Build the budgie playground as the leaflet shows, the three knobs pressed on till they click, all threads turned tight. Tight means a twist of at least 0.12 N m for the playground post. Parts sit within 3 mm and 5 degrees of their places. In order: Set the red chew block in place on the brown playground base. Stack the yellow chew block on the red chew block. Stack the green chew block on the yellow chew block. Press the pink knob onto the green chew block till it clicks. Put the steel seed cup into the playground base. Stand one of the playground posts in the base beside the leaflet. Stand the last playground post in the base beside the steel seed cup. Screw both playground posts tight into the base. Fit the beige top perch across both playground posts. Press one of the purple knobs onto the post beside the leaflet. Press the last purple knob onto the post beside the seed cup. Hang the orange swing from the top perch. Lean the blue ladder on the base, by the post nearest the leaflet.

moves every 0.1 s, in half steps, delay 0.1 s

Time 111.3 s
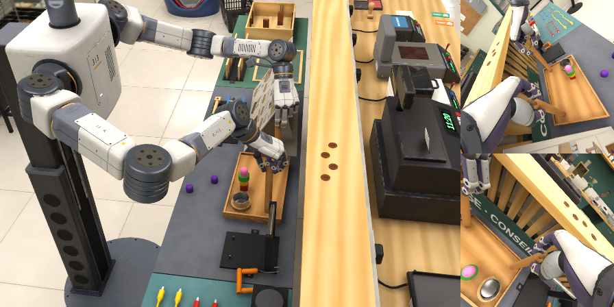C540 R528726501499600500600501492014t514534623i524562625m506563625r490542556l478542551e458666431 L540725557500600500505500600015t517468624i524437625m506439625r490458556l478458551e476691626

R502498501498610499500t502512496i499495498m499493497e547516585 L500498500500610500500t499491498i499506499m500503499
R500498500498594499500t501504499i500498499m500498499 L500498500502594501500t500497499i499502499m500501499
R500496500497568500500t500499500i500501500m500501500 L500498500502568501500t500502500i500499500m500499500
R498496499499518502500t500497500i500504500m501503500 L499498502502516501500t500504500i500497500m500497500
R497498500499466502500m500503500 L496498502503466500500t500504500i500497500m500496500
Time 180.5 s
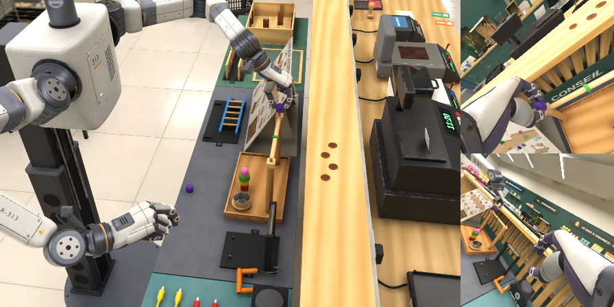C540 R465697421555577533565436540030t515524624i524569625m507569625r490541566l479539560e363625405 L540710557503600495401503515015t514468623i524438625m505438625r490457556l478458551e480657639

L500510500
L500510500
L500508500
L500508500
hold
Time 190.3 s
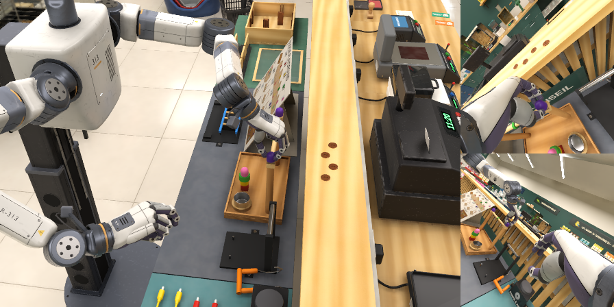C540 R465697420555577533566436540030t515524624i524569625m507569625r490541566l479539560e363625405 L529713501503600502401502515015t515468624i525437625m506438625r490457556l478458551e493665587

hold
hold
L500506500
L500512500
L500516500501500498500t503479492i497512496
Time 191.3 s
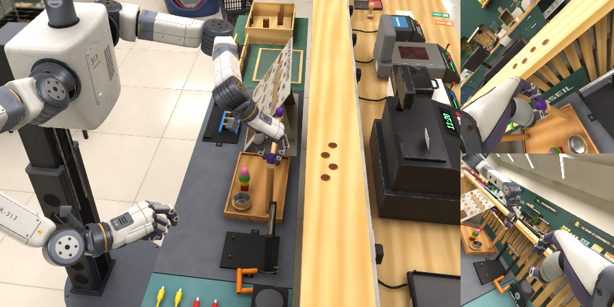C540 R464697421555577533565436540030t515524624i524569625m507569625r490541566l479539560e363625405 L529714501504600502401504515015t515468623i523437625m506438624r490457556l478458551e492666587

Lt504473489i498515495m500512495
L502522501t505472488i498516494m500513494
Lt505471488
R510510500499502502500t501503500 L500516500
R519524504498506506500t501509498i499496499m500497499r500500499l500500499 L500506500t504472488
R535544514496512515500t501503500i499499500m500499500r500499500l500501500 L501500498t502485496i498508498m500507498
R547564520496518522500t501508498i499496499m500496499r500500498l500500498 Lt500501500i500501500m500501500e501492498
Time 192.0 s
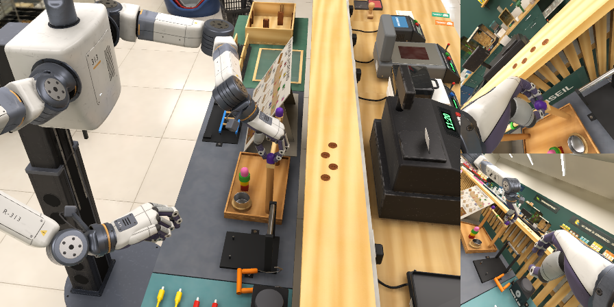C540 R467700421554578531568438539024t515529624i524567625m507568624r490540565l479539559e364627405 L529714501504600502401503515015t515467623i524437624m505438624r490457556l478458551e492666587

R558580526495522526500t500499500i500501500m500500501r500500501l500500501 L500492500t500502500i500498500m500498500
R566590529496524529500t500505499i500497500m500497500r500501499l500500499 L500476500t500504500i500496500m500496500
R561586528495522526500t499495501i501501501m500501501r500500501l500500501 L497464500496502502500t500506500i500493500m500494500r500501502l500501502
R546564519494518521500 L494464505491502506500t500507500i500495500m501494500r501503503l500501504
R533546512495514516500 L492470511487502508500r500502506l500501503
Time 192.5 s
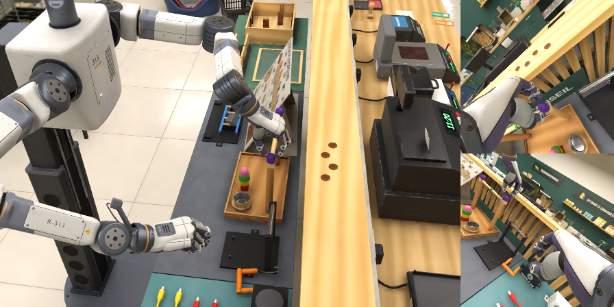C540 R482722427538591519587458525023t515529624i524566625m507567625r490540565l478539559e376644398 L528708501502600500401502516028t515475624i524430625m505432625r490459558l478459553e493663588

R530540513498512513500i500501500 L492470514487502508500t500502501m501498501r500501504l501501505
R532540514496512512500 L489474514486502509500i500500501
R545558516495516516500e537588498 L483480522475502516500r500500502l501501504e500504520
R559580521495520526500e547634507 L472490534460504527500r500500502e487530590
R567600527496526532500e559664524 L467496545448504533500r500500502
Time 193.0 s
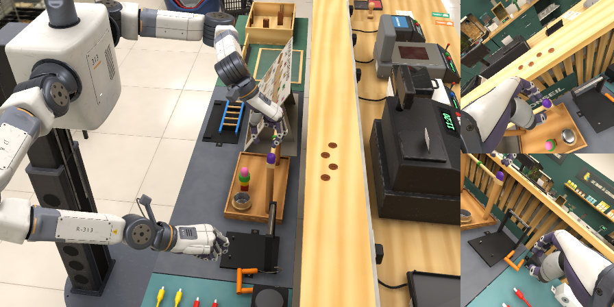C540 R490734431528595512594470516025t515527624i524567625m507567625r490540566l478539559e383655397 L525703504492599485402495517032t514477625i524430626m506430626r490460563l479461558e493663596

R575598533494526531500 L465500551444504535500r500500502
R566590529492524527500 L464506548445506537500r500500502
R555582523493520522500 L463512547445506537500
R536560515495512514500 L462518544446506535500
R517542508498506506500 L461522543446506535500
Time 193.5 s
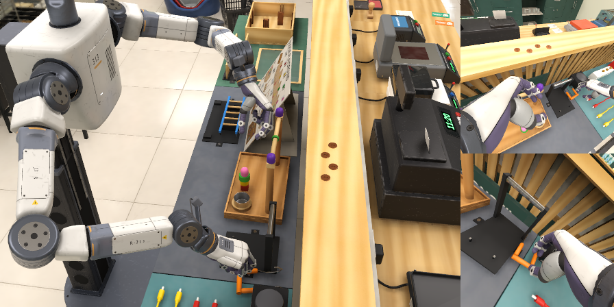C540 R504757437506600505600494497025t515527624i524567625m507567625r490540566l478539559e400690406 L514703514463574443407476529032t514477625i524430626m506430626r490460566l479461559e483678624

R506522502499502502500 L461530543444506535500
R500510500 L459534542444504535500
L461542543445504537500
L460544540446506535500
L464542535449506532500
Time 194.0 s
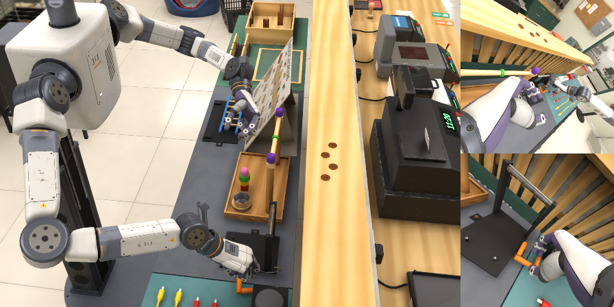C540 R505761438504600505600496496025t515527624i524567625m507567625r490540566l478539559e403695409 L503709524444525421418467547032t514477625i524430626m506430626r490460566l479461559e464695641

L466538529453504530500
L473526522465504524500
L481518516476502515500
L490508507487502508500
hold
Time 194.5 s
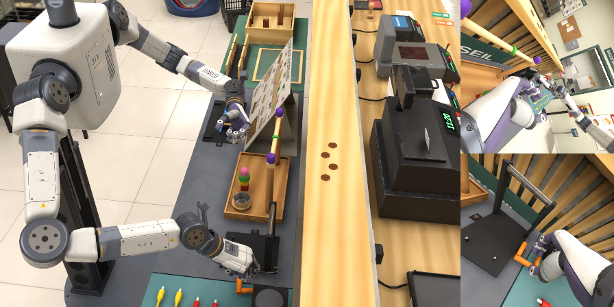C540 R505761438504600505600496496025t515527624i524567625m507567625r490540566l478539559e403695409 L496715530441488420426469559032t514477625i524430626m506430626r490460566l479461559e447711640

hold
hold
R499512502 Lt501497499i500502499m500501499
R498524503 Lt501492499i499504499m500504499r500500499l500500499
R499536504 Lt501496499i500502499m500502499r500500501l501500500
R500536503 Lt501493498i499503499m500503499r500500499l500500499
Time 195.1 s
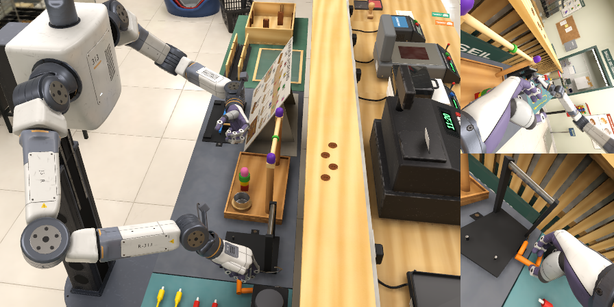C540 R505765438504600505600496496025t515527624i524567625m507567625r490540566l478539559e403697410 L496715530440487421427469560025t515472624i524433625m506432625r490460565l479461559e446712639

R500534503 Lt500502501i500498501m500499501r500500501l500500501
R502528501t500505500i500494500m500494500 Lt500498500i500500501m500501500r500500499l500500499
R500516500t500502500i500497500m500499500 Lt500494499i500502500m500503499r500499498l500500498
Rt501507499i499497499m500496499r500500499l501500499 Lt500503500i500501500m500501500r500500501l500500501
Rt500503500i500495500m500495500r500500501l501500500 Lm500499501l500500501
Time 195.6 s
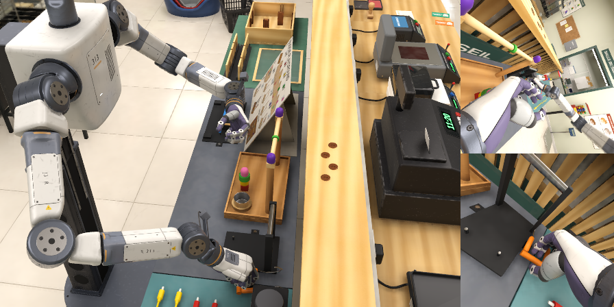C540 R505771439504600505600496496019t515530624i524564625m507564625r490540566l478539559e404700412 L496715530440487421427469560018t516467623i523434625m506434624r490459564l478461558e446712639

Ri500496500m500495500 Lr500500502
Rt500501501m500496501r500500501
Rt500502501i500496500m500496500
Rt500503499i500498499m500498499r500500499
Rt501510496i499495498m499495497r500500497l500500498
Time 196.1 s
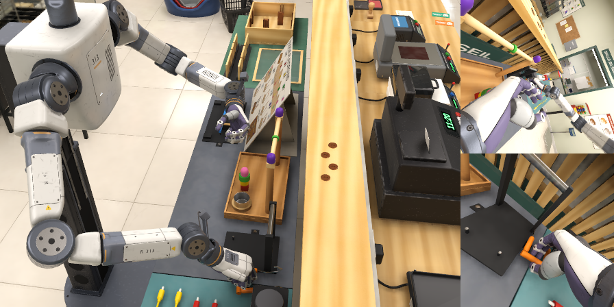C540 R505771439504600505600496496012t515532625i524560625m507559626r490540566l479539559e404700412 L496715530440487421427469560026t515474624i523433625m506433625r490460566l478461559e446712639

Rt502518493i498493497m499493496
R500498500m499492496r500500497l500500497
R497484498t502517494i499492497m500491496r500500497
R491466496i499491497r500500497l501501497
R476446495r500500497
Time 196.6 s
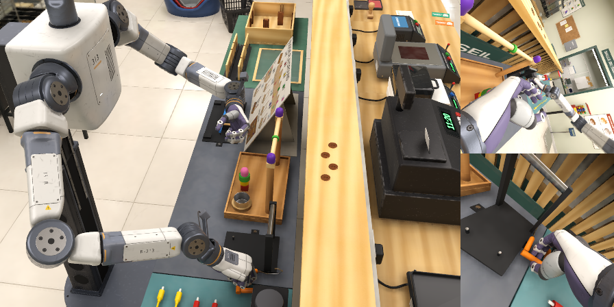C540 R505769438504600505600496496009t515535623i523559625m507558625r490540562l479539556e403698411 L496715530440487421427469560026t515474624i523433625m506433625r490460566l478461559e446712639

R456436499503498500500r500500497l501501498 L500500500
R424448515507496498500t501517494l500500498
R394468531508494496500r500501497l500500498
R379484542509492494500
R378486544509492494500
